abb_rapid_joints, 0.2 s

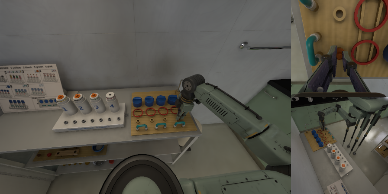R joints 97 94 -83 121 97 -94 -65, 558 -243 45, 0 0 -100, 100 0 0, 12. Torso joints 615. Base. Head -5 45. Camera 237 -7 547, 71 -6 -71, -9 -100 0
MoveAbsJ [97.0,93.8,-83.0,121.0,96.9,-94.0,-65.4], vmax, fine, tool0;
g_MoveTo 11.8;
Set_torso [615.3];
Set_base [0.0,0.0,0.0];
Set_head [-5.0,44.9];

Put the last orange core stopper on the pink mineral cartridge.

MoveAbsJ [96.8,94.7,-81.0,120.5,98.7,-95.3,-65.5], vmax, fine, tool0;
g_MoveTo 0.1;
Set_base [0.0,-0.1,0.0];
